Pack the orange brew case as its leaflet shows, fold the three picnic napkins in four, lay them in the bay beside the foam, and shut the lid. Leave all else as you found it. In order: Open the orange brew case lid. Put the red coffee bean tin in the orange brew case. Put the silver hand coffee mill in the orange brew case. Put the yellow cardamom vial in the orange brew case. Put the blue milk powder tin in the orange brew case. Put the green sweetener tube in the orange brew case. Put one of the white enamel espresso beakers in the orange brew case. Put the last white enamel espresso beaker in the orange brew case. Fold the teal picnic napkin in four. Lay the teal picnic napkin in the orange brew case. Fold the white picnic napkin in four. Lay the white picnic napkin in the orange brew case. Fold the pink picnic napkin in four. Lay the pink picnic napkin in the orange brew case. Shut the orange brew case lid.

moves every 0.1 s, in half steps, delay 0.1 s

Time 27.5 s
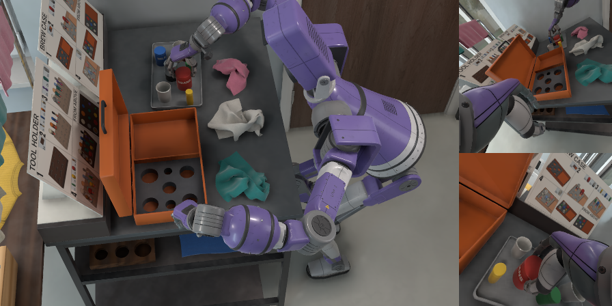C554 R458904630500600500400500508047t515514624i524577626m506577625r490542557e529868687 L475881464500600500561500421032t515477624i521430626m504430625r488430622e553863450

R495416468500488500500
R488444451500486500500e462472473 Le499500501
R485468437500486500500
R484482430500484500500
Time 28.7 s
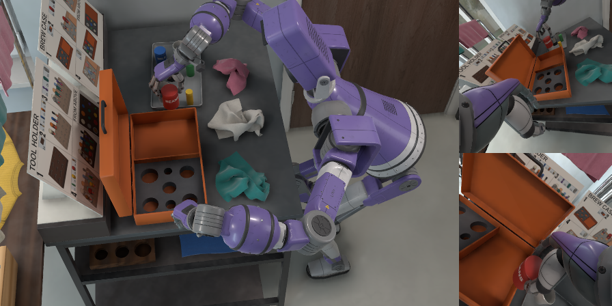C554 R449890590500600500402500480047t515514624i524577626m506577625r490543556e502859662 L475881464500600500561499421032t515477624i521430626m504430625r488430622e553863450

R482502423500488500500
R482502423499488501500
R483502421499488501500
R483502421499488501500
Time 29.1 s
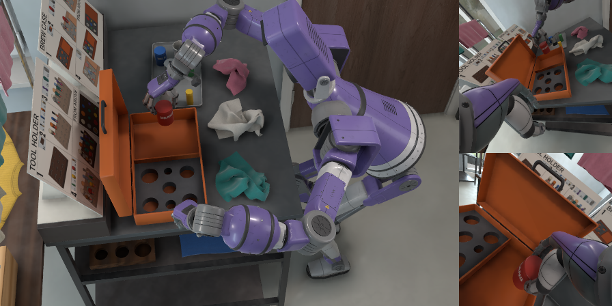C554 R445891573501600500404500472047t515514624i524577626m506577625r490543556e495858650 L475880464500600500561499421032t515477624i521430626m504430625r488430622e553863450

R483502424501488501500
R483502421500488500500
R482502420499488501500
R482502420499488501500
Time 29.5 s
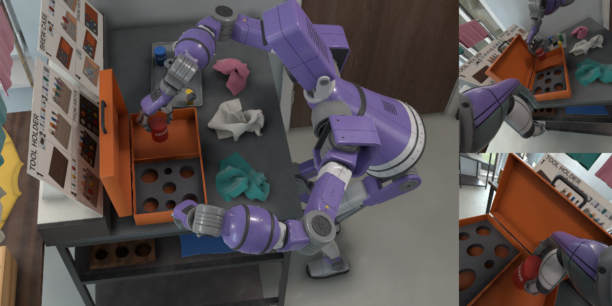C554 R442891557501600500407501464047t515514624i524577626m506577625r490543556e491858636 L475881464500600500561499421032t515477624i521430626m504430625r488430622e553863450

R483504424499488501500
R482512431499490501500
R478522441500492500500
R477528446500492500500
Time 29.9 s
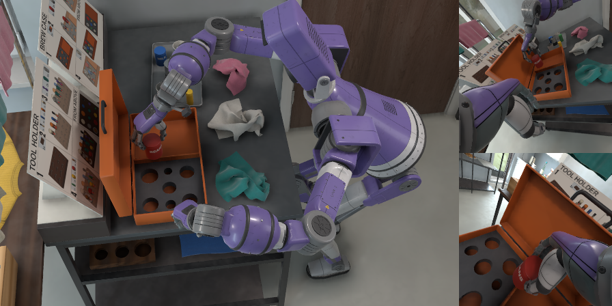C554 R438894543501600500410501457047t515514624i524577626m506577625r490543556e489859622 L475881464500600500561500421032t515477624i521430626m504430625r488430622e553863450

R477528448499492501500
R483536460
R491542475
R495536487 L500500500
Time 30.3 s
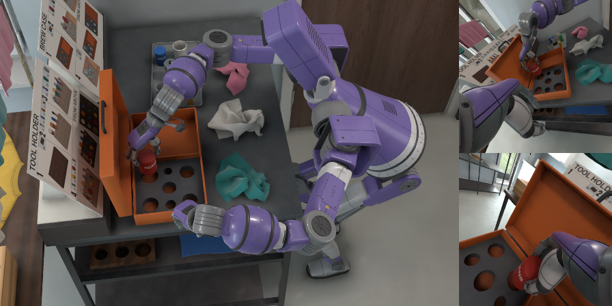C554 R434902534500600500411500454047t515514624i524577626m506577625r490543556e489863613 L475881464500600500561500421032t515477624i521430626m504430625r488430622e553863450

R498526496
R500512500
hold
R500500500
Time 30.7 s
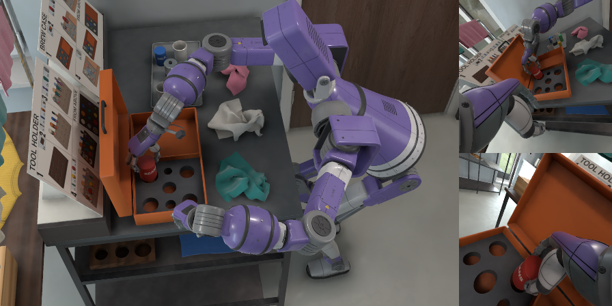C554 R434905534500600500411500454047t515514624i524577626m506577625r490543556e488865613 L475881464500600500561500421032t515477624i521430626m504430625r488430622e553863450

Rt502518497
hold
R503506503499500499500
R504512504
R502514504499500499500
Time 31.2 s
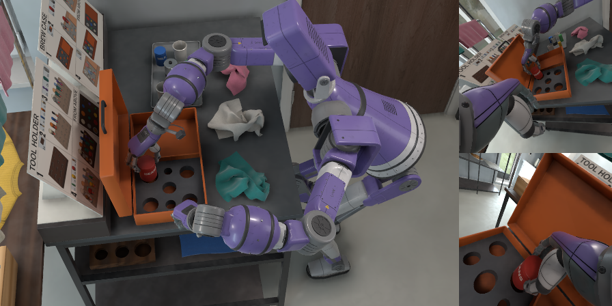C554 R434906534501600499411500454047t516514624i524577626m506577625r490543556e488866614 L475881464500600500561500421032t515477624i521430626m504430625r488430622e553863450

R501512501
R500510500
R500508500
hold
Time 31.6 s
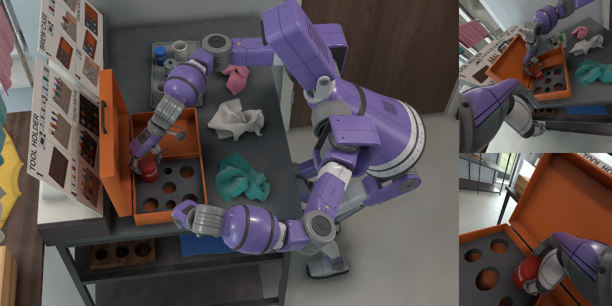C554 R434909534501600499411500454047t516514624i524577626m506577625r490543556e488867614 L475881464500600500561500421032t515477624i521430626m504430625r488430622e553863450

hold
hold
R500506500t500518497
R500514500
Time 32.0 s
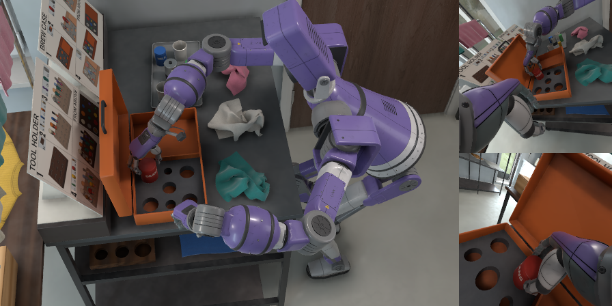C554 R434909534501600499411500454047t516514624i524577626m506577625r490543556e488868615 L475881464500600500561500421032t515477624i521430626m504430625r488430622e553863450

R500520500
R500518500
R500516500
R500512500
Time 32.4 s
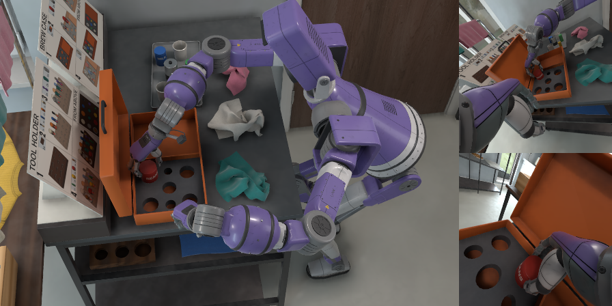C554 R434913534501600499411500454047t516514624i524577626m506577625r490543556e488870615 L475881464500600500561500421032t515477624i521430626m504430625r488430622e553863450

R500508500
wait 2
Rt500514498i500494499m500493498
Rt500505500i500498500m500498500
Rt500499500i500501500m500501500
Rt500499500i500502500m500501500
Rt500498500i500502500m500502500
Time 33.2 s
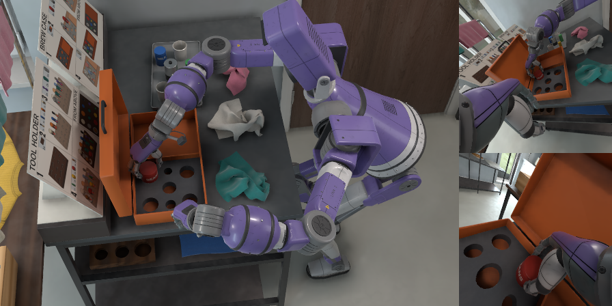C554 R434914534501600499411500454050t516513624i524578626m506578625r490543556e488870615 L475881464500600500561500421032t515477624i521430626m504430625r488430622e553863450

R500502500t500498500i500502500m500502500
Rt500495500i500506500m500506500r500499501
Ri500507500m500507500r500499505
Rr500498506
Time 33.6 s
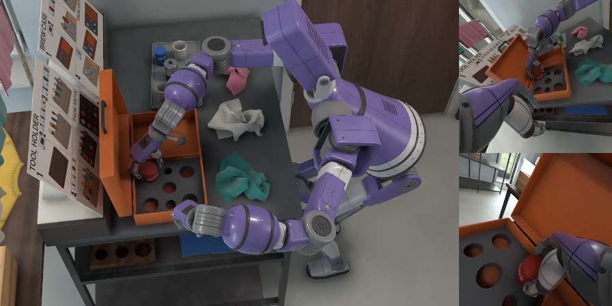C554 R434914534501600499411500454058t516509624i524582626m506582625r490542557e488870615 L475881464500600500561500421032t515477624i521430626m504430625r488430622e553863450

Rt499499500r500498506
Rr500499505
Rm500502500
Rr500500502
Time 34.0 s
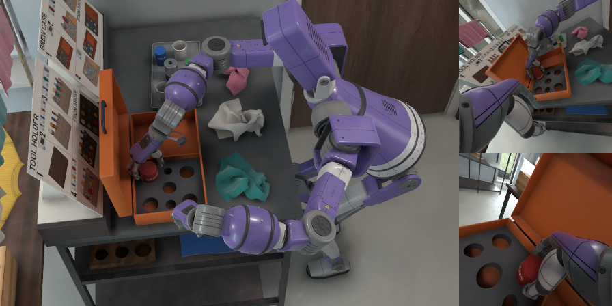C554 R434914534501600499411500454063t515507624i524586626m506585625r490540564e488870615 L475881464500600500561500421032t515477624i521430626m504430625r488430622e553863450

Rr500500501
Rm500503501
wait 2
R500482500
R499462501
R502440504
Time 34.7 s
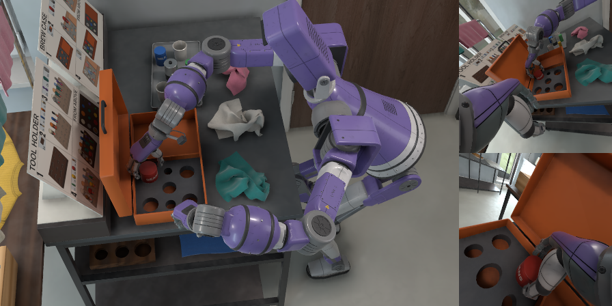C554 R434910534501600499411500454064t515507624i524586626m506587626r490540566e488868615 L475881464500600500561500421032t515477624i521430626m504430625r488430622e553863450

R506436514t500502500i500498500m500498500
R511446535500504500500t500504500i499499500m500498499
R517464555501506501500t500502500
R519476564503506500500t500505500i500498500m500497499
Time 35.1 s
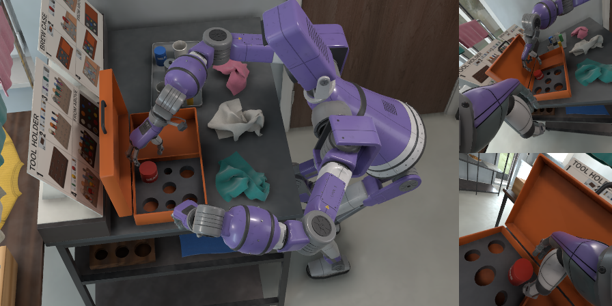C554 R437900541500600499410500456060t515510624i523585626m506586625r490540566e488863621 L475881464500600500561500421032t515477624i521430626m504430625r488430622e553863450

R519478567503506500500t500499500i500499500m500499500
R514486570501508499500
R510494578500510500500
R506500582500512500500
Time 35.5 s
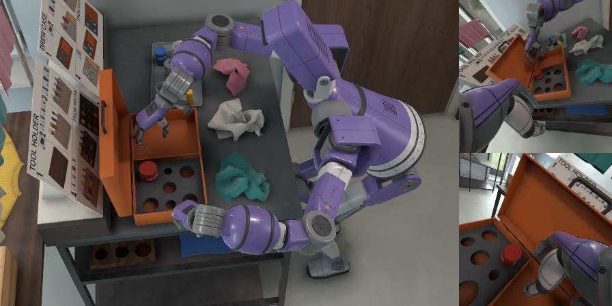C554 R439897556500600499408499461059t515510624i524584626m506585625r490540566e490861635 L475881464500600500561500421032t515477624i521430626m504430625r488430622e553863450

R506500582501512499500
R504500581501512499500
R505500579501510499500e523498560
R506502582501512499500e529498566
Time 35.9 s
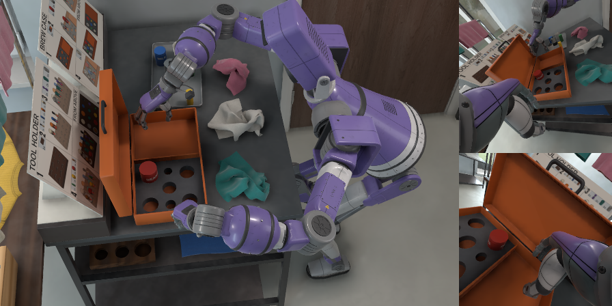C554 R440897573500600500405500469060t515509624i523584626m506585625r490540566e495862649 L475881464500600500561500421032t515477624i521430626m504430625r488430622e553863450

R506500582500512500500
R506500582500510500500
R504498581501510499500
R505500579501512499500
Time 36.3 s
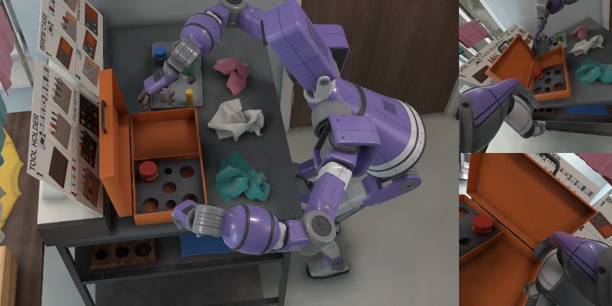C554 R442897592500600500403500477060t515509624i523584626m506585625r490540566e501862661 L475881464500600500561500421032t515477624i521430626m504430625r488430622e553863450

R505500579500512500500
R506502582500512500500
R506500582500510500500
R507500580501510499500
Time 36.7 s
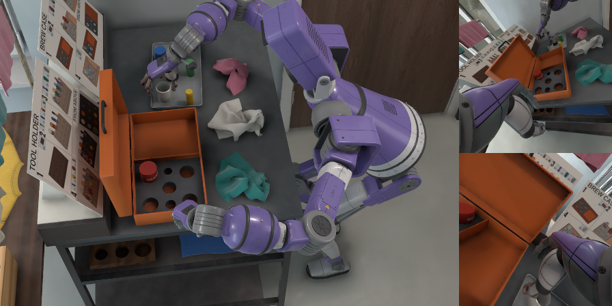C554 R443897606499600500401499484060t515509624i523584626m506585625r490540566e509864672 L475881464500600500561500421032t515477624i521430626m504430625r488430622e553863450

R506500582501512499500
R506500582500512500500
R504500581500512500500e544498538
R506500582500510500500
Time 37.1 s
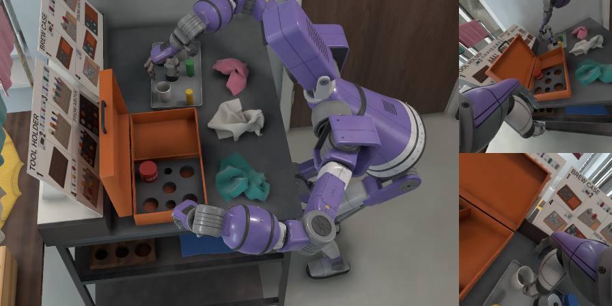C554 R444897623500600500400500493060t515509624i523584626m506585625r490540566e518865680 L475881464500600500561500421032t515477624i521430626m504430625r488430622e553863450

R507502578500510500500
R505516573500510500500
R505534565501510499500
R505542559501510499500
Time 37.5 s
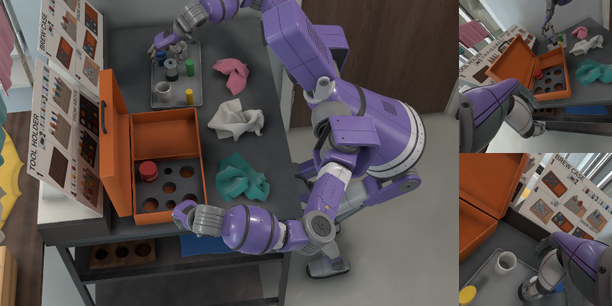C554 R445900638500600500400500500060t515509624i523584626m506585625r490540566e526867686 L476880464500600500561500421032t515477624i521430626m504430625r488430622e553863450

R505544556500510500500
R504548537
R503548514500502500500
R500540500
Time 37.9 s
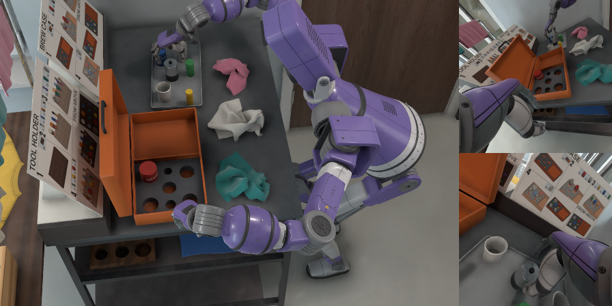C554 R446910646500600500400500504060t515509624i523584626m506585625r490540566e531870689 L475880464500600500561500421032t515477624i521430626m504430625r488430622e553863450

R499526499
R500512500
hold
R500500500
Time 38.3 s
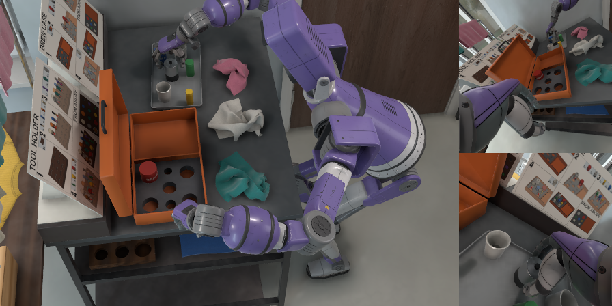C554 R446913646500600500400500504060t515509624i523584626m506585625r490540566e532871689 L475881464500600500561500421032t515477624i521430626m504430625r488430622e553863450

Rt500502500i500498500m500497500
Rt500505500i500496500m500495500
Ri500496500m500495500
Rt500504500i500495500m500495500
Rt500504500i500495500m500495500
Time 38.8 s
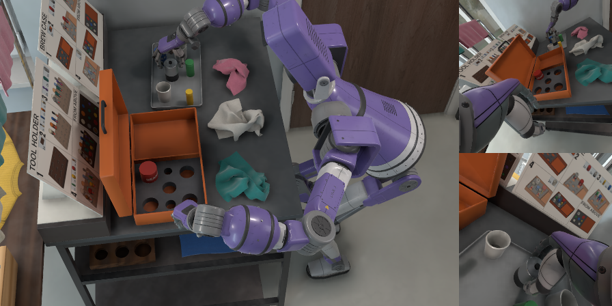C554 R446913646500600500400500504050t515514624i523580626m506579625r490540566e532871689 L475881464500600500561500421032t515477624i521430626m504430625r488430622e553863450

Rt500504500i500495500m500495500
Rt500504500i500495500m500495500
Rt500504500i500494500m500501500
Rt500502500i500498500m500499500
Rt501509499i500496499m500496499r500500499
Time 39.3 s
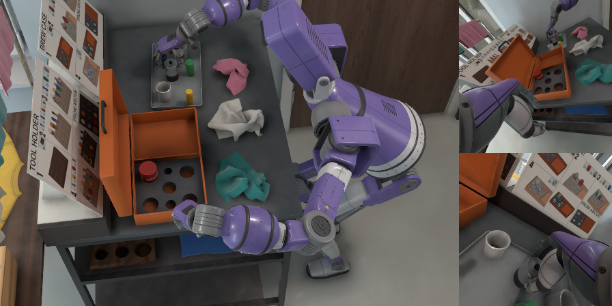C554 R446913646500600500400500504043t515517625i524575626m506576625r490540566e532871689 L475881464500600500561500421032t515477624i521430626m504430625r488430622e553863450

Rt501515497i499493498m500492498r500500497
Rt501517497i499491498m500491498
Rt501518496i499490498m500490497r500500497
Rr500500497
hold
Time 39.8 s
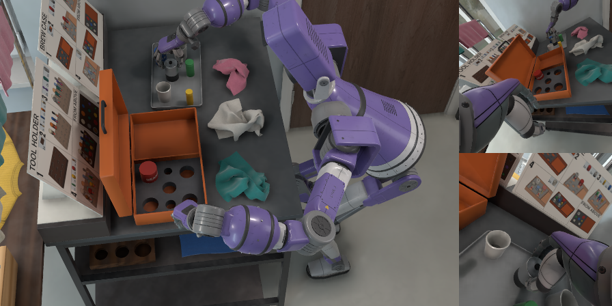C554 R446913646500600500400500504040t515519624i524574625m507575625r490540562e532871689 L475881464500600500561500421032t515477624i521430626m504430625r488430622e553863450

Rm499491498r500500497
hold
Rr500501497
hold
R500498500
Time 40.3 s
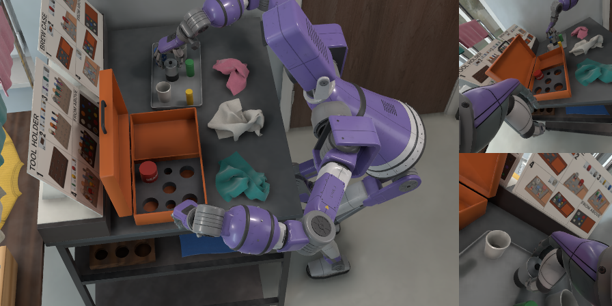C554 R446913646500600500400500504040t515519624i524574625m506575625r490541558e532871689 L475881464500600500561500421032t515477624i521430626m504430625r488430622e553863450

R500484500r500501498
R500468500
R500442500
R500420497
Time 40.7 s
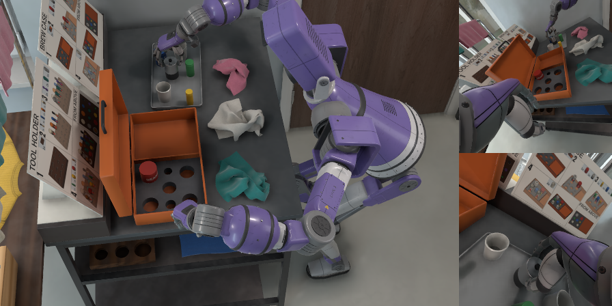C554 R446907646500600500400500504040t515519624i524574625m506575625r490542556e531870689 L475881464500600500561500421032t515477624i521430626m504430625r488430622e553863450

R498410487500496500500e481470491
R498414473500494500500
R497430451500494500500
R496454431501494499500
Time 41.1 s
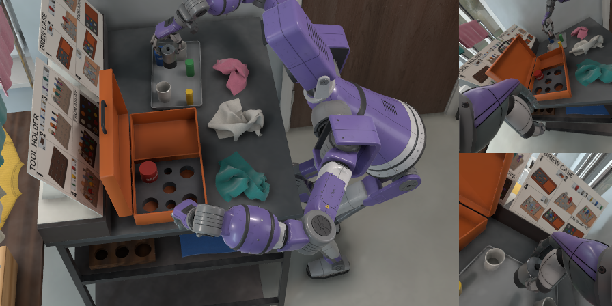C554 R445891641500600500400500501040t515519624i524574625m506575625r490542556e526865686 L475880464500600500561500421032t515477624i521430626m504430625r488430622e553863450

R496476419500492500500
R494490418500490500500
R496498419500490500500
R496498417500490500500
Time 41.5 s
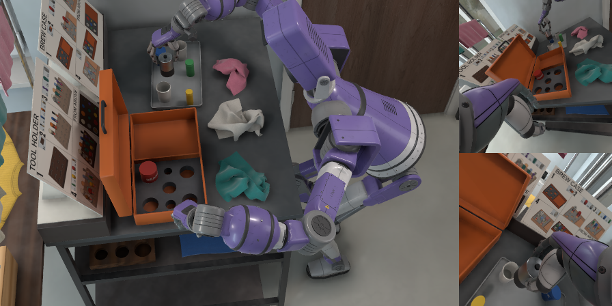C554 R444888624500600500400500495040t515519624i524574625m506575625r490542556e517862679 L475881464500600500561499421032t515477624i521430626m504430625r488430622e553863450

R496500417500488500500
R496498419499488501500e460488460
R494498418499488501500e460486457
R495496421500490500500e462488456
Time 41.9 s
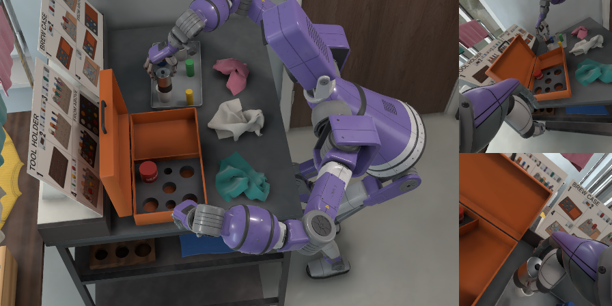C554 R443888607500600500401500487040t515519624i524574625m506575625r490542556e509860671 L475880464500600500561500421032t515477624i521430626m504430625r488430622e553862450

R494498418500490500500e460490452
R496498419500490500500e463490452
R496498419499490501500e464492447
R496498419499490501500e470490444
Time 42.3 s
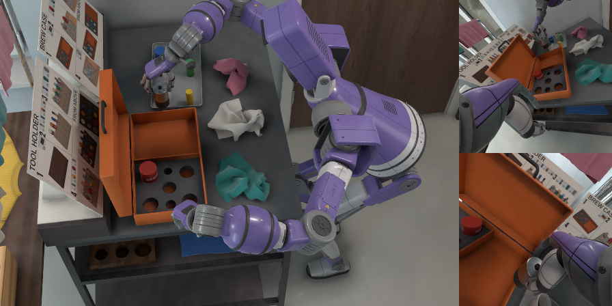C554 R442888590500600500402500479040t515519624i524574625m506575625r490542556e501859660 L475881464500600500561499421032t515477624i521430626m504430625r488430622e553862450

R496498419500490500500
R496498419500488500500
R496498419499488501500
R496498419499490501500
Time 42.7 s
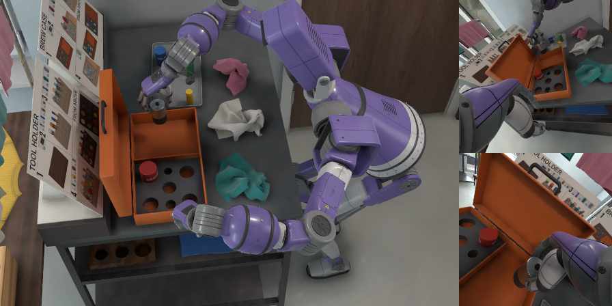C554 R441888573500600500404500472040t515519624i524574625m506575625r490542556e495857648 L475881464500600500561500421032t515477624i521430626m504430625r488430622e553863450

R496498417500490500500
R496498419500490500500
R496498419499490501500
R496498419499488501500
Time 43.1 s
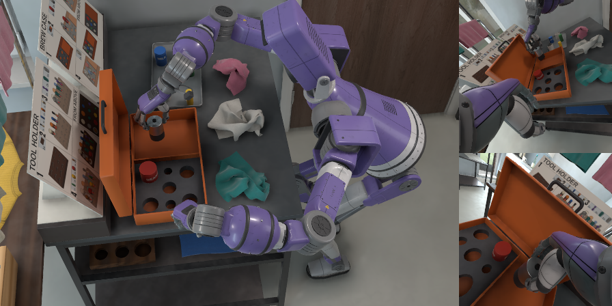C554 R441888556500600500406500465040t515519624i524574625m506575625r490542556e491856634 L475881464500600500561499421032t515477624i521430626m504430625r488430622e553863450

R494498418500488500500
R495496421500490500500
R496496419499490501500
R497496418499490501500
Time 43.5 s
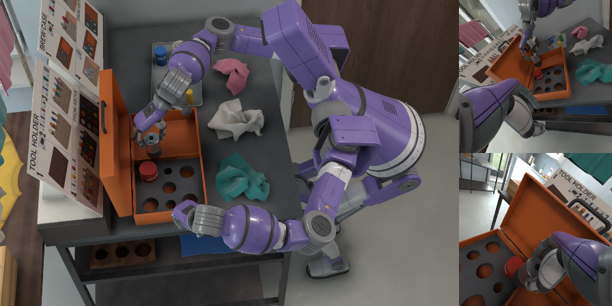C554 R439888539501600500409501458040t515519624i524574625m506575625r490542556e490856618 L475881464500600500561499421032t515477624i521430626m504430625r488430622e553863450

R496498419499490501500
R494498418499490501500
R494500418500488503500
R496502419501490501500t500517496i498490498m501490497r500501500e524488413 Le499500501
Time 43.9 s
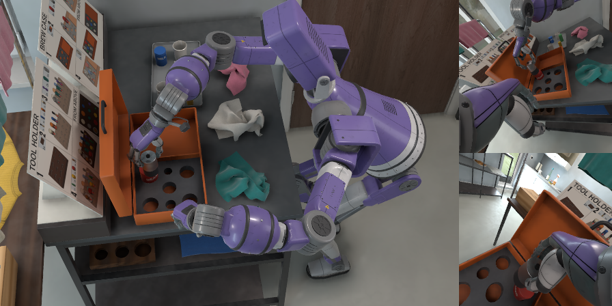C554 R438888522501600500413500451040t515519624i524574625m506575625r490542556e492856601 L475881464500600500561499421032t515477624i521430626m504430625r488430622e553863450

R497514424499492501500e527496416
R496528434499494501500e526510428
R497542456
R498542479
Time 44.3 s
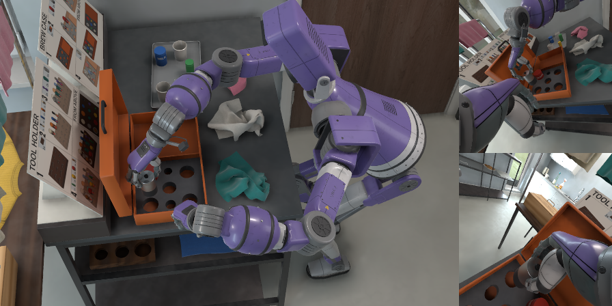C554 R438894509501600500416501446040t515518624i523574625m507575625r490543556e497857586 L475881464500600500561500421032t515477624i521430626m504430625r488430622e553863450

R498542493
R500542494
R498536496
R500528497
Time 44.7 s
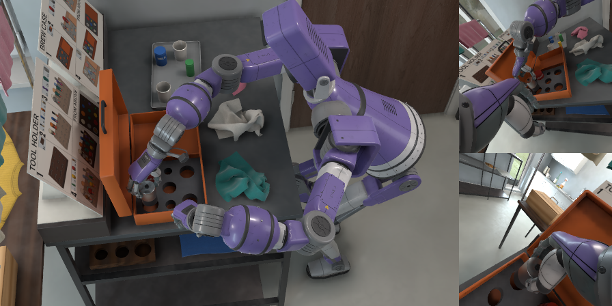C554 R438903507500600500415500447040t514518624i523574625m507575625r490543556e496862585 L475881464500600500561500421032t515477624i521430626m504430625r488430622e553863450

R501514501
R501504501
hold
hold
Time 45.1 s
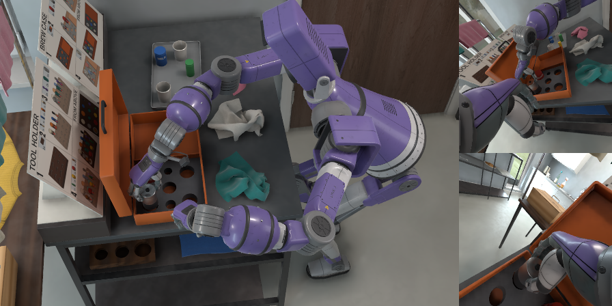C554 R438905507500600500415500447040t514518624i523574625m507575625r490543556e496863586 L475881464500600500561500421032t515477624i521430626m504430625r488430622e553863450

R500502500
R500508500501498501500
R500510500t502518497
R500508500
R500508500
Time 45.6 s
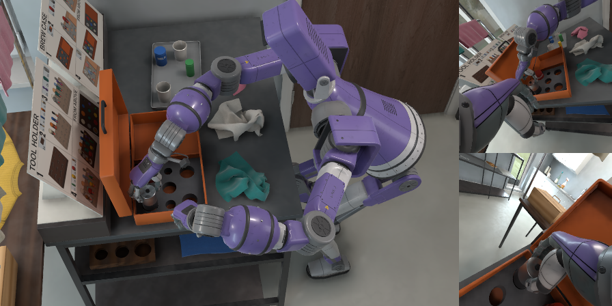C554 R438907507500600501416500446040t515518624i523574625m507575625r490543556e496864586 L475881464500600500561500421032t515477624i521430626m504430625r488430622e553863450

R500508500
R500506500
hold
hold
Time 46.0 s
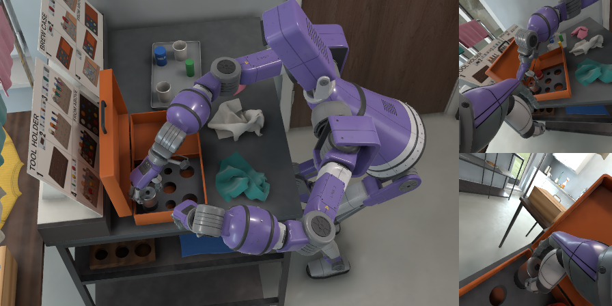C554 R438908507500600501416500446040t515518624i523574625m507574625r490543556e495864586 L475881464500600500561500421032t515477624i521430626m504430625r488430622e553863450

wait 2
R500504500
R500512500
R500518500
R500516500
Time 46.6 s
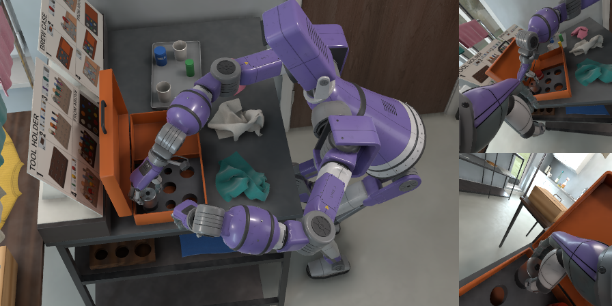C554 R438910507500600501416500446040t515518624i523574625m507574625r490543556e495866586 L475881464500600500561500421032t515477624i521430626m504430625r488430622e553863450

R501514501
R501510501
hold
R500504500
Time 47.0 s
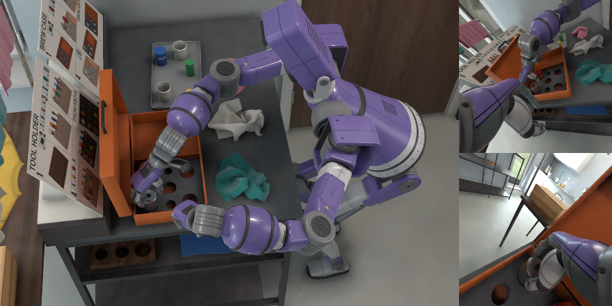C554 R438913507499600500416500446040t515518624i523574625m507574625r490543556e495867587 L476880464500600500561500421032t515477624i521430626m504430625r488430622e553863450

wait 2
R500506500t501509499i499496500m500496499
Rt500499500i500500501m500499500
Ri500501500m500501500
Rt500499500i500501500m500502500
Rt500498500i500502499m500502500
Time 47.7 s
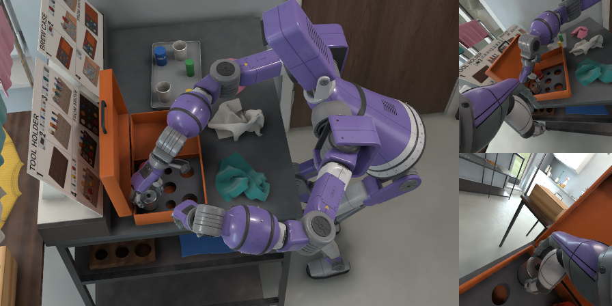C554 R438913507500600501416500446044t515516624i524575626m507576625r490543556e495867586 L475881464500600500561500421032t515477624i521430626m504430625r488430622e553863450

Rt500498500i500503500m500503500
Rt500494500i500507500m500506500r500499504
Rt500496500r500499505
Ri500504500r500499505
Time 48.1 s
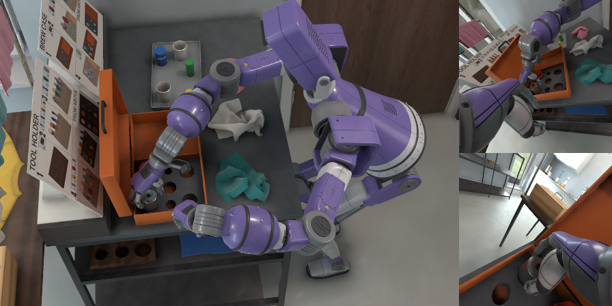C554 R438913507500600501416500446054t515512624i524581626m507581625r490542559e495867586 L475881464500600500561500421032t515477624i521430626m504430625r488430622e553863450

Rr500499505
Rr500499505
Rr500499504
hold
